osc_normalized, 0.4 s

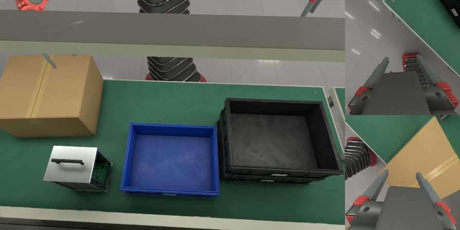R 123 -744 1167, 0 0 -100, 0 -100 0, 80. L 655 168 1195, 0 0 -100, 0 -100 0, 80. Camera 873 -813 1843, -34 30 -89, 67 74 -1

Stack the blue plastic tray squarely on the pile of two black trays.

[0.106, 0.002, -0.028, 0.009, -0.025, 0.056, -0.10, -0.001, 0.000, 0.000, 0.000, 0.000, 0.000, -1.00]
